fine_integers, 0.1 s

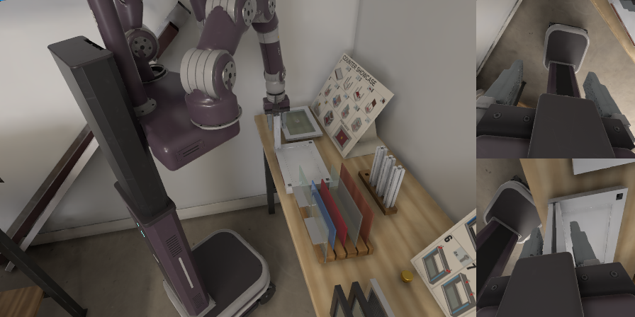R 427 -25 141, 0 0 -100, 82 -57 0, 44. L 288 133 323, 0 0 -100, 0 -100 0, 94. Base. Camera -269 -742 813, 43 64 -64, 76 -63 -12
42656,-2507,14058,27795,14632,-8,4362,28841,13314,32284,-31410,1,29,9400,0,0,0

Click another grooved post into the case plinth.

42618,-2511,15170,27810,14600,14,4362,28853,13306,32277,-31400,1,24,9400,-7,0,0
